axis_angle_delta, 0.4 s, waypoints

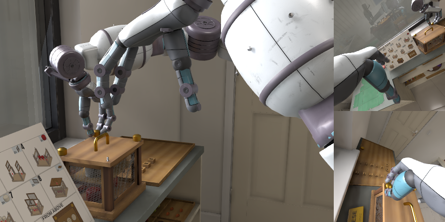R 831 36 188, 1 4 -100, -43 -90 -4, 18, tips 20 38 153, 34 76 155, 9 75 154. L 459 547 409, 0 1 -100, -100 2 0, 119, tips 21 14 152, 30 -130 154, 6 -130 154. Base. Camera 230 1171 543, 30 -93 -23, -95 -31 0

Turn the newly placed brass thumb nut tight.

right position: 0.1 0.0 0.2; rotation: -0.15 -0.02 -0.99 2.4; gripper: 2.3; thumb: 0.0 -0.4 0.0; index: 0.0 0.4 0.0; middle: 0.0 0.4 0.0
left position: 0.0 0.0 0.1; rotation: -0.08 -0.99 -0.09 0.1
base: 0.0 0.0 0.0
